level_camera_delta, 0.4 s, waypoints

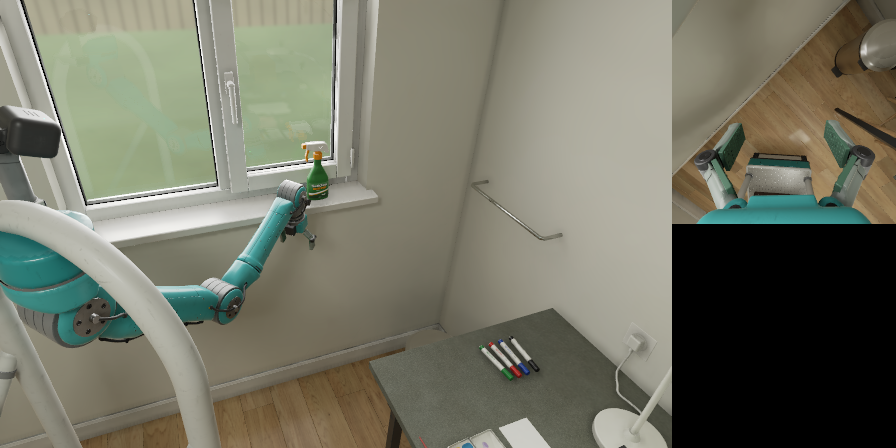R -110 925 1293, 5 97 22, 94 3 -34, 96. Camera 1841, 1 54 84, 100 -2 0

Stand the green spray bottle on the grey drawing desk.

R521448553531490492500
